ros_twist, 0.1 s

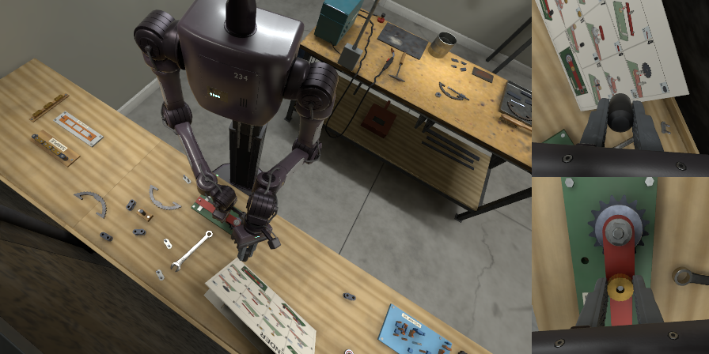R 329 53 880, 0 0 -100, 98 -18 0, 26. L 491 187 1110, 52 0 -86, 61 -71 36, 23. Base. Camera 623 194 1967, -43 -3 -90, -30 95 11

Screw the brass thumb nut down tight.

right_twist: {linear: {x: 0.000, y: 0.001, z: 0.000}, angular: {x: -0.06, y: -0.03, z: -2.16}}
right_gripper: {position: 0.016}
left_twist: {linear: {x: 0.000, y: 0.000, z: 0.000}, angular: {x: 0.00, y: 0.00, z: 0.00}}
left_gripper: {position: 0.015}
cmd_vel: {linear: {x: 0.000, y: 0.000}, angular: {z: 0.00}}
